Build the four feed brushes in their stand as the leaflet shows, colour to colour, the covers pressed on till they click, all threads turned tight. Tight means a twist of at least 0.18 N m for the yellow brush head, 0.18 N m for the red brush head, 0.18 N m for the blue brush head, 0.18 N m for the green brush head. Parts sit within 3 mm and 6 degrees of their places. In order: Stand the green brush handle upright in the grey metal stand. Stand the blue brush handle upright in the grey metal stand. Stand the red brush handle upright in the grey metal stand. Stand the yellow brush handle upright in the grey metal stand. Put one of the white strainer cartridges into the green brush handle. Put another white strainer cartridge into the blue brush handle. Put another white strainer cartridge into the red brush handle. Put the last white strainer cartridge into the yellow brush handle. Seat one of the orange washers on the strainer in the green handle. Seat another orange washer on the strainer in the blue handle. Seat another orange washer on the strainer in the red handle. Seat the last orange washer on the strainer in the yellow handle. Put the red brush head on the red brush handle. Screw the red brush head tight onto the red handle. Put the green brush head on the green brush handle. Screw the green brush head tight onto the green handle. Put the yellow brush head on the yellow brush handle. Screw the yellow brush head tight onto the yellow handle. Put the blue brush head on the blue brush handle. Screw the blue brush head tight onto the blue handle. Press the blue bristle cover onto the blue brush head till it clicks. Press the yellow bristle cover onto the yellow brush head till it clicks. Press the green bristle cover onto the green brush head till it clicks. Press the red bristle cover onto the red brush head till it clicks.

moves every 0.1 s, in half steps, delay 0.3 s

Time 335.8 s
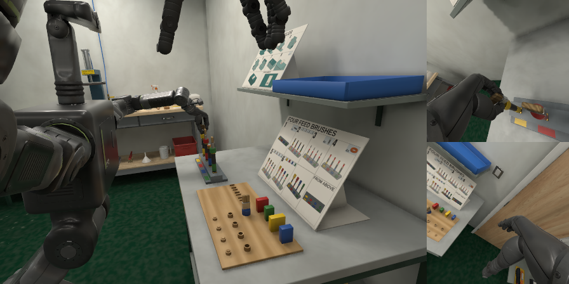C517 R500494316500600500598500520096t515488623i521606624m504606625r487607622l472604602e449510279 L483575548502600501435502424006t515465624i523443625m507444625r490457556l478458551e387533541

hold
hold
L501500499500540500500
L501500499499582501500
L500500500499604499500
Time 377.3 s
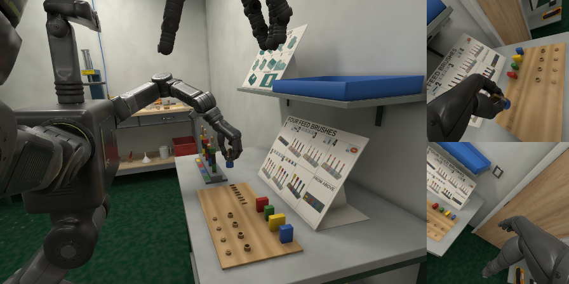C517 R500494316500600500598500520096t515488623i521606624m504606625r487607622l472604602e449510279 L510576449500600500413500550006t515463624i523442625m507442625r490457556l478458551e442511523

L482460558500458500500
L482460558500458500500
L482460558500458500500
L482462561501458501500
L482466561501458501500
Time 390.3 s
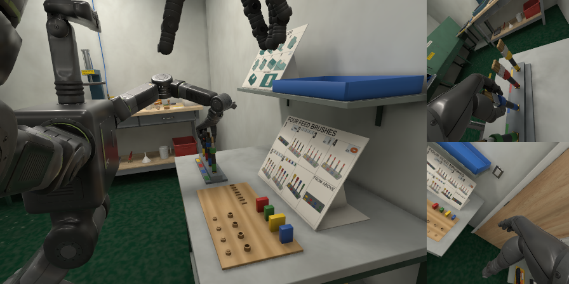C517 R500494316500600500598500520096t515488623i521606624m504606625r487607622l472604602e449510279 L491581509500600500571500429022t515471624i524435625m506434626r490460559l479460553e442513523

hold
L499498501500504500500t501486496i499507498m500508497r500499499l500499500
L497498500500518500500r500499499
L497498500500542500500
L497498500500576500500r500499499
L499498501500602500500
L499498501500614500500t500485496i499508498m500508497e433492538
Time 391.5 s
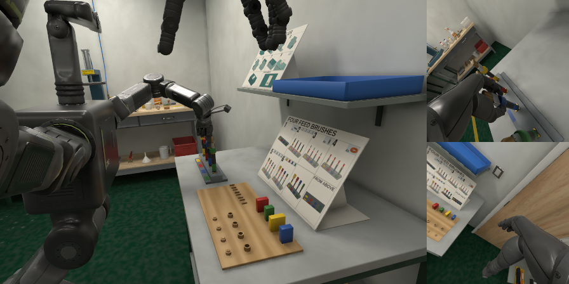C517 R500494316500600500598500520096t515488623i521606624m504606625r487607622l472604602e449510279 L491581509500600500494500400021t516471624i524435625m506435625r490457556l478458551e429512531

L499498501501610499500
L499498501500606497500
L500498503499600499500
L500498503497594500500
L501498501497590500500
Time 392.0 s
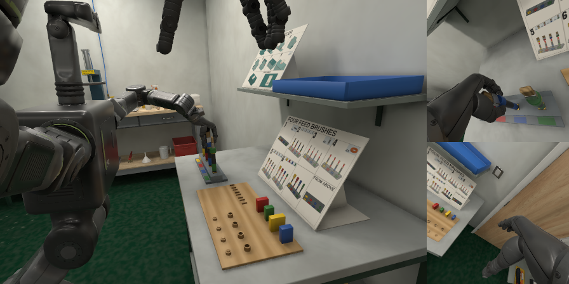C517 R500494316500600500598500520096t515488623i521606624m504606625r487607622l472604602e449510279 L490581509499600500414500449021t516471624i524435625m506435625r490457556l478458551e404523540

L501498501497590500500
L501498501499590499500t499480494
L501498501500592500500
L501498501500596500500
L501498501499602501500
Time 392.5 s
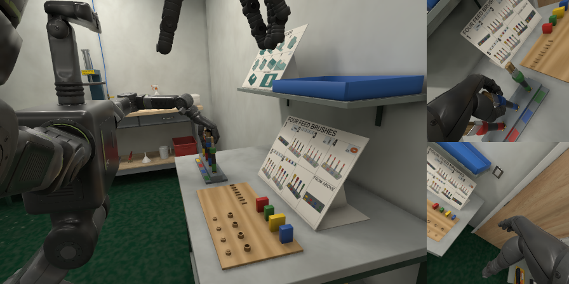C517 R500494316500600500598500520096t515488623i521606624m504606625r487607622l472604602e449510279 L490581509500600500403500526021t516471624i524435625m506435625r490457556l478458551e394530542

L503498500499610501500
L501498499500614500500
L501498499500616500500
L500498500500618500500
L500500500500618500500e601490462
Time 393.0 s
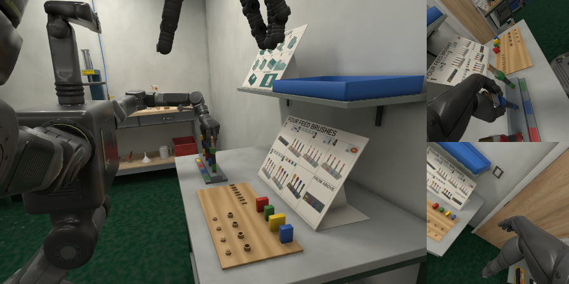C517 R500494316500600500598500520096t515488623i521606624m504606625r487607622l472604602e449510279 L490581510500600500454500589021t515471624i524436625m506434625r490457556l478458551e406528541

L499500499500620500500e597480455
L499498499501618501500
L499498499501594501500t500490497i499505499m500505498
L499498501503552500500t501500500i500501500m500501500
L497498503503518500500t500501500i500499500m500499500
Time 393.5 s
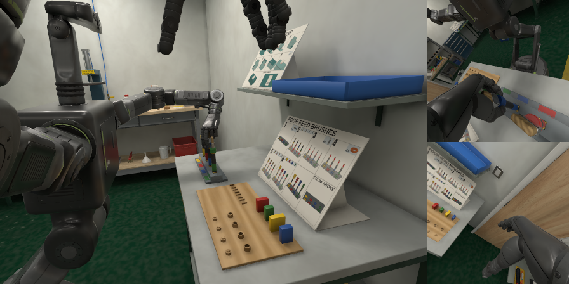C517 R500494316500600500598500520096t515488623i521606624m504606625r487607622l472604602e449510279 L490581509501600499548500588021t515471624i524436625m506434625r490457556l478458551e430525533

Lt500501500i500498500m500498500
Lt499501500i500498500m500498500
Lt499502500i500497500m500497500
Lt500504500i500497500m500496500r500501504l501502502
Lm500498500l500501503
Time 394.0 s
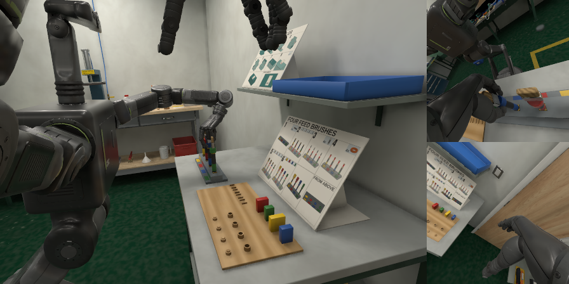C517 R500494316500600500598500520096t515488623i521606624m504606625r487607622l472604602e449510279 L491581509500600499580500559025t515474625i524434625m506433626r490457556l478458551e438524529

Li500498500r500503504l500502506
Lr500501505
L499498501500476500500r500501505l500500503
L499498501500434500500r500500504l501500502e461502523
L499498501500400500500
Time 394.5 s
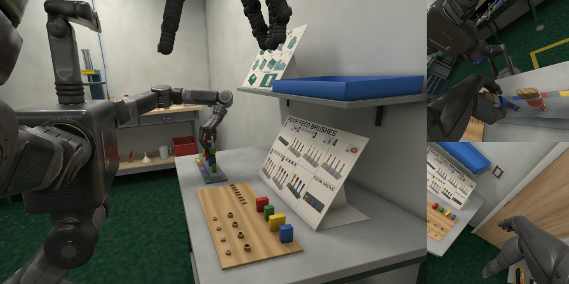C517 R500494316500600500598500520096t515488623i521606624m504606625r487607622l472604602e449510279 L490581509500600500580500560033t515477625i524430625m506429626r490459560l478460555e438524529

L499498501500386500500e418502540
L499498501499384499500r500500501l500500501
L497498500499382499500
Re500502500 L497498500499382499500e390512532
L497498500500382497500
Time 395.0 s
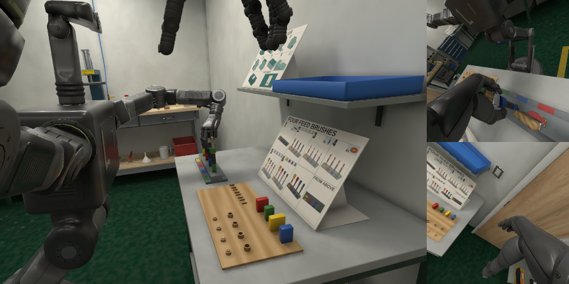C517 R500494316500600500598500520096t515488623i521606624m504606625r487607622l472604602e449510279 L491581509500600501537500593033t515478625i524429625m506429626r490460565l479461559e428525534

L500498500500384497500
L499498499499394499500
L501496499499400499500
L501498499499406499500
L501498499499410499500
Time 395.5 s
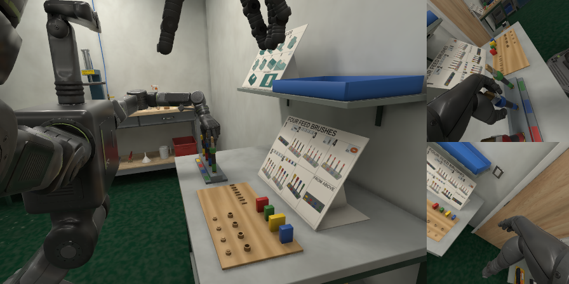C517 R500494316500600500598500520096t515488623i521606624m504606625r487607622l472604602e449510279 L490581510499600501443499582033t515478625i524429625m506429626r490460566l479461560e403528541

L500500500500410500500
L500498500500406500500
L501498499500404500500
L503498500500398500500
L503498500500390500500
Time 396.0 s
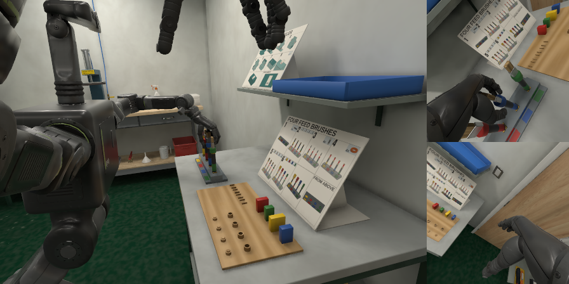C517 R500494316500600500598500520096t515488623i521606624m504606625r487607622l472604602e449510279 L490581509500600500401500517033t515478625i524429625m506429626r490460566l479461560e393531542

L501500501501384501500
L501500501501380501500
Re500500500 L501500501501380501500e621460465
L501500501501382501500
L500498500500382503500e606460449
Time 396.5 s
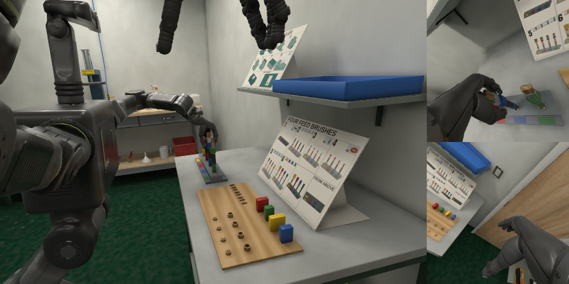C517 R500494316500600500598500520096t515488623i521606624m504606625r487607622l472604602e449510279 L490581509500600499423500436033t515478625i524429625m506429626r490460566l479461560e407527541

L499500499500380503500e596458445
L499498501500380503500e581450443
L499498501500388503500t500496500i500503500m500504500e564458448
L499498501500412503500t500494500i500505500m500506500e545476463
L499496501500440503500t500494500i500505500m500506500
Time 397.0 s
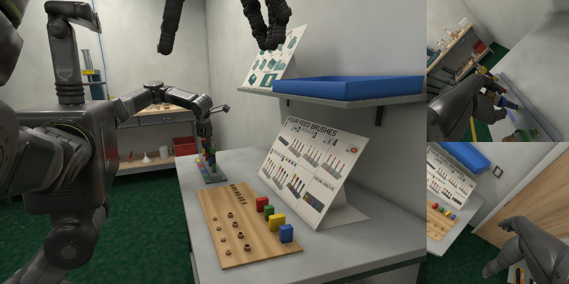C517 R500494316500600500598500520096t515488623i521606624m504606625r487607622l472604602e449510279 L490581509501600499512499401033t515478625i524429625m506429626r490460566l479461560e432518531

L499498501500470500500t500494500i500505500m500506500
L499500501500488500500t500499499i500506500m500501499
Lt501492498i499503499m500504498r500500499
Lt502483495i499505498m500507497r500500497l500500497
Lt502480494i499506497m500508497l501500497
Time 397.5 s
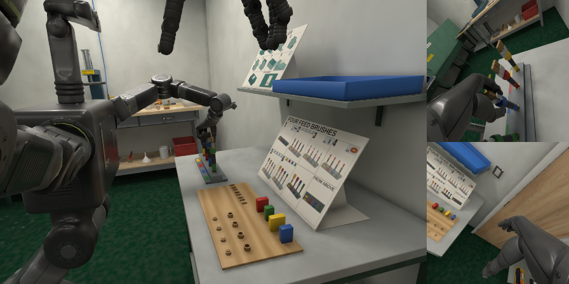C517 R500494316500600500598500520096t515488623i521606624m504606625r487607622l472604602e449510279 L491581509500600500570500429024t515473625i524434626m506435626r490460566l479461560e442513524

Lt502485496i499506498m500507498r500500497
Li499507498m500507497r500500497l501499498
Ll500500498
L499498501499508499500t502485496i498508498m499508497r500500497l500500498
L499498501499522499500r500500497l500500498
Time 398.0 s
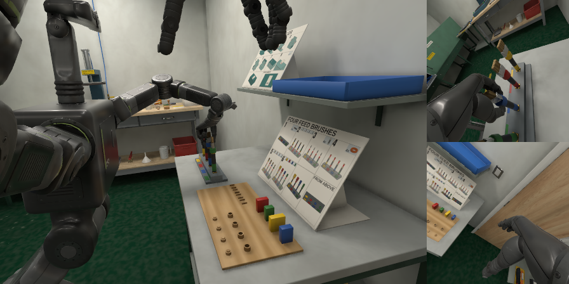C517 R500494316500600500598500520096t515488623i521606624m504606625r487607622l472604602e449510279 L491581509500600500571500429021t515471624i524434625m506435625r490460563l479461557e442513524

L499498501499548499500t502484496l500499498e480486509
L497498500500582500500r500499498l500499498
L496498501500608500500t501483495i499509497l500499498
L497500500500616500500i499510497r499499498
L499500501500618500500t500481494i499511497m500508497r499499499l500499499e417506545
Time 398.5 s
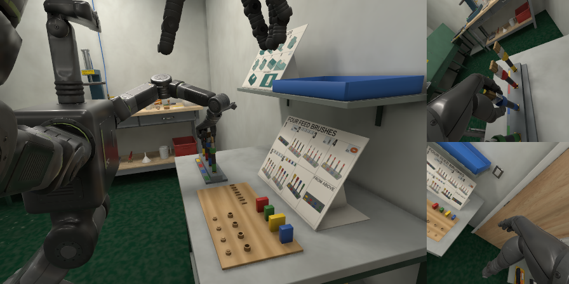C517 R500494316500600500598500520096t515488623i521606624m504606625r487607622l472604602e449510279 L491581509500600500560500420021t516471624i523434625m506437625r491460559l479460553e440512524

L499500501500618500500e403528551
L499498501500618500500r500498499
L499500501499618499500t500481494
L499498501499614499500
L499500501499612499500
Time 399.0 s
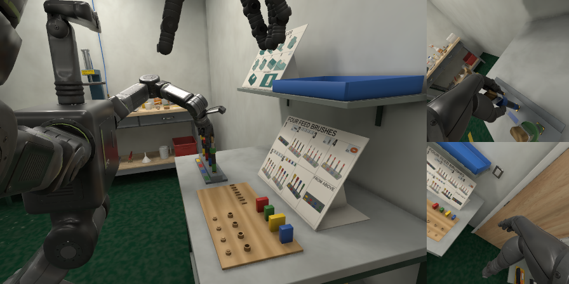C517 R500494316500600500598500520096t515488623i521606624m504606625r487607622l472604602e449510279 L490581509500600500470500405021t516471624i524434625m506437625r490459557l478458551e423513534

L499500501500608497500
L501500501500600497500
L501500501499594499500
L501500501499588501500
L501500501499588501500
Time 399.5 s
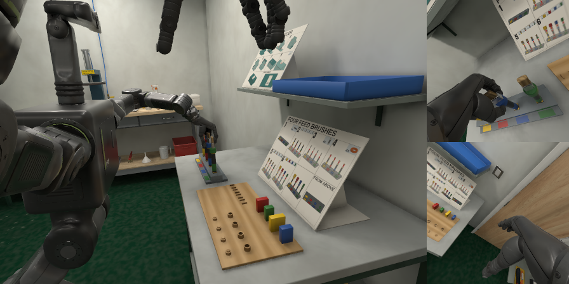C517 R500494316500600500598500520096t515488623i521606624m504606625r487607622l472604602e449510279 L490581509500600500405500470020t516471624i524434625m506437625r490457556l478458551e398527541

L501500501500590500500
L499500501499592499500
L499500501500594500500t499481494
L500500500500602500500
L501500499500612500500
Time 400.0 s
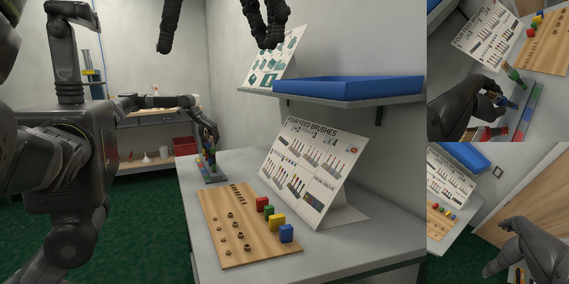C517 R500494316500600500598500520096t515488623i521606624m504606625r487607622l472604602e449510279 L490581509500600500411500545020t516471624i524434625m506437625r490457556l478458551e395530542

L501500499500616500500e600482481
L501500499500620500500
L500498500500618500500
L500500500500620500500e604490459
L500498500500620500500
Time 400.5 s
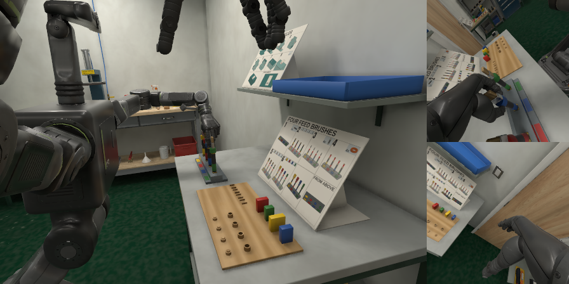C517 R500494316500600500598500520096t515488623i521606624m504606625r487607622l472604602e449510279 L490581510500600500477500597020t514471624i524434625m506437625r490457556l478458551e412527540

L500498500503618500500t501482494m500507497
L499498501503590500500t500491498i499505499m500504499e558492467
L499498501503548500500t500501500i500499500m500501500
Lm500499500
Lt500501500i500498500m500498500
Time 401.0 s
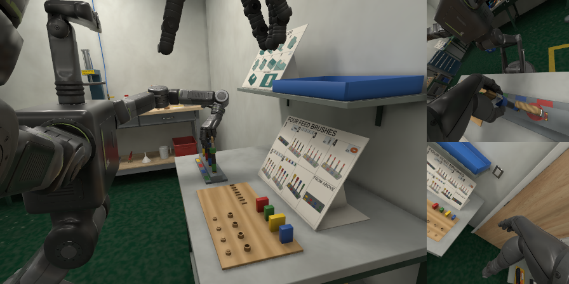C517 R500494316500600500598500520096t515488623i521606624m504606625r487607622l472604602e449510279 L491581509501600499569500572020t514471624i524434625m506437625r490457556l478458551e435525531

Lt500501500i500498500m500497500
Lt500503500i500497500m500497500
Lt500504500i500497500m500495500r500501502l500500502
Li500499500r500502506l501502505
Lm501498500r500501504l500501503
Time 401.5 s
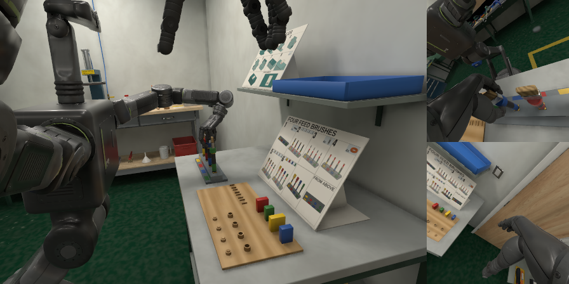C517 R500494316500600500598500520096t515488623i521606624m504606625r487607622l472604602e449510279 L490581509500600500583500556025t514473625i524432625m505434626r490457556l478458551e439524529

Lt501501500m501499500l500502505
L499500501500472500500r500502503l500501504
L499500501500430500500r500502504l501501503
L497500503500396500500l501500502e435504537
L496498501500384500500r500500502
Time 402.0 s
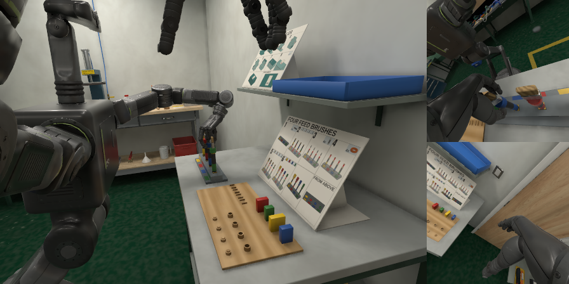C517 R500494316500600500598500520096t515488623i521606624m504606625r487607622l472604602e449510279 L491581509500600500583500556033t514477624i524430625m506429626r490459561l478460556e439524528

L496496501499380499500i500499500
L497496500499380499500r500499501e393512541
L500498500499380499500r500499501
L500498500499380499500
L499500499499386499500
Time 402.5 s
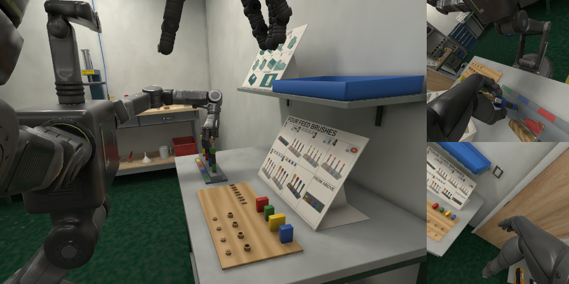C517 R500494316500600500598500520096t515488623i521606624m504606625r487607622l472604602e449510279 L490581509500600501519499598033t515477624i524430625m506429626r490461565l479461560e423526536

L499498499500394497500
L500498500500400497500
L500496500499406499500
L501498499499410499500
L501498499500410500500e489498497
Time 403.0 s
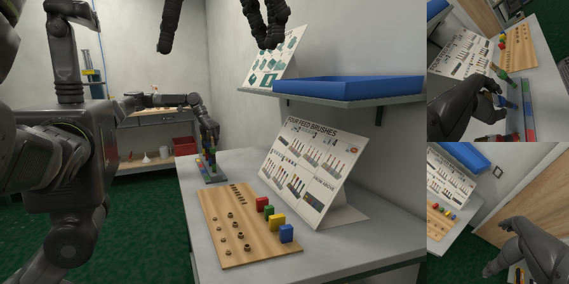C517 R500494316500600500598500520096t515488623i521606624m504606625r487607622l472604602e449510279 L490581509499600500429499571034t515477624i524429625m506429626r490460566l479461560e400529541

L501498499500410500500
L500498500500406500500
L500500500500402500500
L501500501500394500500
L504500501500386500500
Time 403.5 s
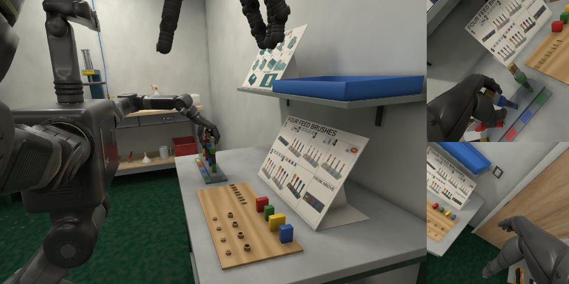C517 R500494316500600500598500520096t515488623i521606624m504606625r487607622l472604602e449510279 L490581509500600500400500502034t515477624i524429625m506429626r490460566l479461560e394531542

L504500501501382501500
L503500500501380501500e621462465
L500498500501378501500
L499498501500378503500e607464451
L500498500499382504500e594460447
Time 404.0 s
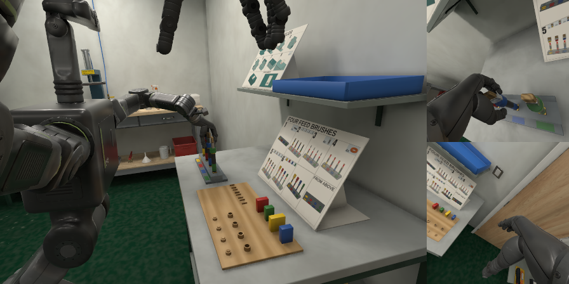C517 R500494316500600500598500520096t515488623i521606624m504606625r487607622l472604602e449510279 L490581509501600499436500424034t515477624i524429625m506429626r490460566l479461560e411526540

L499500501500380503500e580448444
L497500500500382503500t500498500i500502500m500503500e564456448
L499496501501402501500t500495500i500505500m500506500e545468460
L500496500499434501500t500495500i500505500
L499498501500466500500t500495500i500505500m500506500
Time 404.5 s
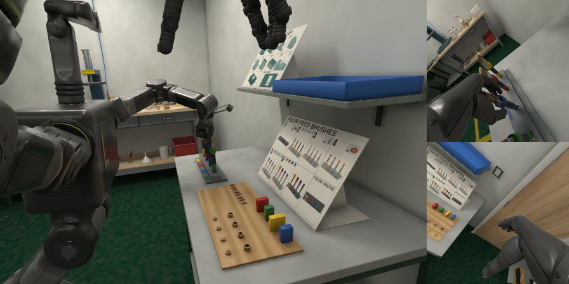C517 R500494316500600500598500520096t515488623i521606624m504606625r487607622l472604602e449510279 L491581509501600499530499405034t515477624i524429625m506429626r490460566l479461560e436516529

Lt500500499i500505500m500506500
L499500501500498500500t500497499i500501500m500502499
L499500501t501488497i499503498m500504497r500500498l500500499
Lt502480495i499506498m499506497r500500497l500500497
Lt502479494i499509497m499509496r500500497
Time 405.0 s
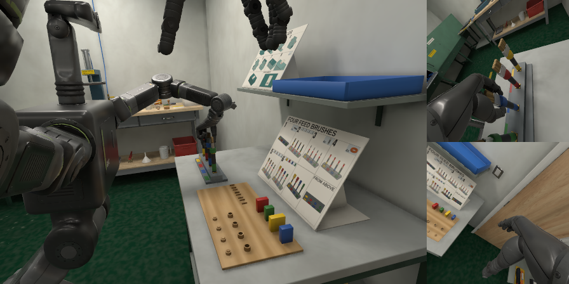C517 R500494316500600500598500520096t515488623i521606624m504606625r487607622l472604602e449510279 L491581509500600500573500432024t515474625i524435626m507436626r490460566l479461560e442513523

Lr500500497l501500497
Li498510497m500510496r500500497
L499498501500504500500r500500497l501499498
L499498501500518500500r500500497l500499498
L497498500500542500500
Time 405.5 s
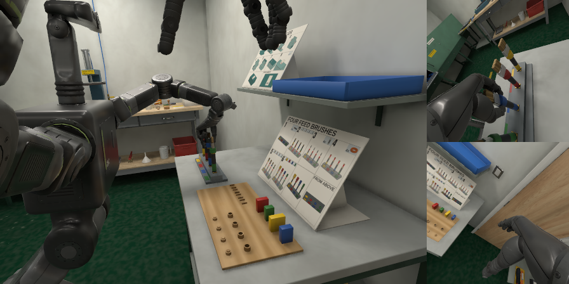C517 R500494316500600500598500520096t515488623i521606624m504606625r487607622l472604602e449510279 L491581509500600500573500432021t515471624i524435625m506436625r490460562l479461556e442513523

L497498500500576500500r500499497l500500498
L499498501500602500500e455490526
L499498501500616500500l500499498
L499498501500620500500e421502543
L497500500500620500500r499499499
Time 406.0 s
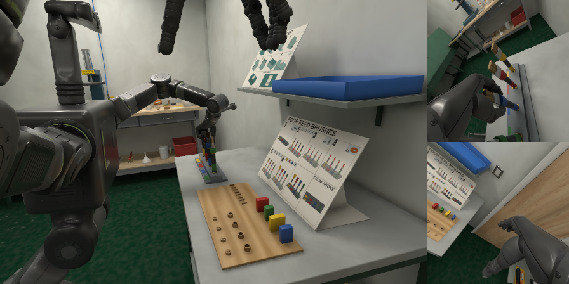C517 R500494316500600500598500520096t515488623i521606624m504606625r487607622l472604602e449510279 L491581509500600500553500415021t516471624i524435625m506436625r491460558l479460553e439512525

L499500501500618500500e395544553
L499500501499618499500
L499500501499616499500
L499498501499612499500
L499498501500608500500
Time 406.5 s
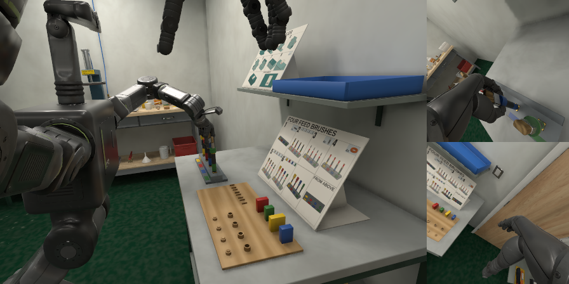C517 R500494316500600500598500520096t515488623i521606624m504606625r487607622l472604602e449510279 L490581509500600500458500409021t516471624i524435625m506436625r490458556l478459551e420515535

L499500501499602499500
L500500503499594499500
L501500501499590499500
L501500501499588499500
L501500501497588500500
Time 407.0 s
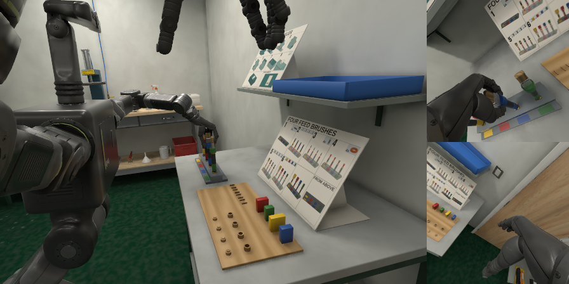C517 R500494316500600500598500520096t515488623i521606624m504606625r487607622l472604602e449510279 L490581509499600501402499480021t516471624i524435625m506436625r490458556l478459551e397528541

L500500503499592501500t500481494r500499499
L501500501500596500500
L501498501500602500500
L500500500500610500500
L501500499500616500500e597482483
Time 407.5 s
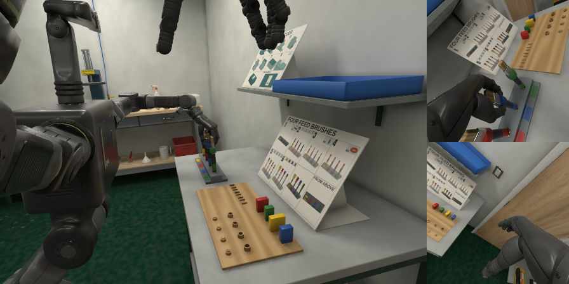C517 R500494316500600500598500520096t515488623i521606624m504606625r487607622l472604602e449510279 L490581509500600500415500552021t516471624i524435625m506436625r490458556l478459551e396530542

L501500499499618499500
L501498499500620500500
L500500500500618500500e601488462
L500500500500620500500
L499498501503620500500
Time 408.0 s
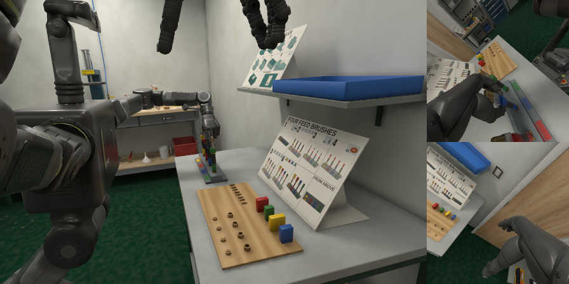C517 R500494316500600500598500520096t515488623i521606624m504606625r487607622l472604602e449510279 L490581510500600500490500600021t515471624i524435625m506436625r490457556l478459551e416526539

L499498499503600500500t500489497i499505499m500505498e563494464
L499498501501556501500t500499500i500501500m500501500
L497498503501520501500t500501500i500499500m500499500
Lt500501500i500499500m500499500
Lt500501500i500498500m500498500
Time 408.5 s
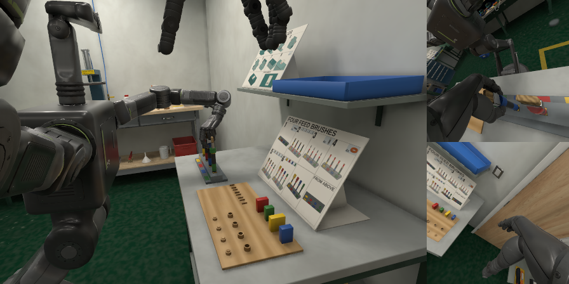C517 R500494316500600500598500520096t515488623i521606624m504606625r487607622l472604602e449510279 L491581509501600499576500565021t515472624i524435625m506436625r490457556l478459551e437525530

Lt500502500i500497500m500497500
Lt500504500i500497500m500496500
Lt500503500r500500501
Lt500501500m500498500r500502502l500501502
Li500499500r500502506l500501503
